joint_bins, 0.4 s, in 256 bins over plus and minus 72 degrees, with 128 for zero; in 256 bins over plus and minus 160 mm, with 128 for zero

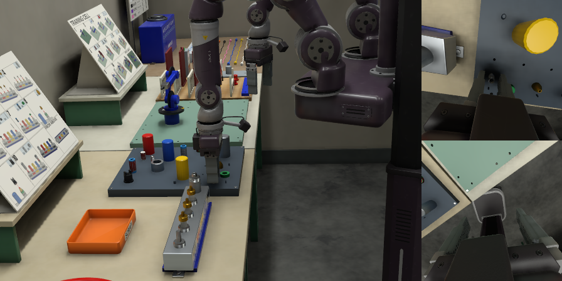R joints -20 12 27 115 0 26 20, 352 -80 155, 0 0 -100, 0 -100 0, 94. L joints 28 27 43 110 3 0 -7, 299 316 22, 0 0 -100, 41 -91 0, 28. Torso joints 801. Base. Camera -443 1526 648, 49 -80 -35, -86 -50 -6

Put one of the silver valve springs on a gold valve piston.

128 128 128 128 128 128 128 255 128 128 127 129 128 128 128 23 128 128 128 128
